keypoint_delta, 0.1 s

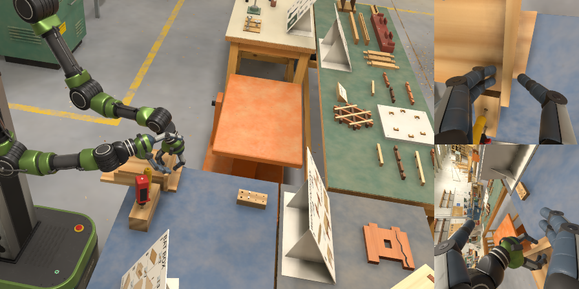R -62 1042 1183, 87 43 23, -29 85 -44, 111, tips 0 -64 145, 12 64 147, -12 64 147. L -83 1224 1315, -13 99 5, 98 13 -13, 36, tips 0 27 145, 12 -25 146, -12 -26 147. Base. Camera 2108, 6 64 77, 100 -9 0

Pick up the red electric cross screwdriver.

R500500500501496502498504498t500499500i500501500m500501500 L501495500495499500504500498t500500500i500501500m500501500 B500500500
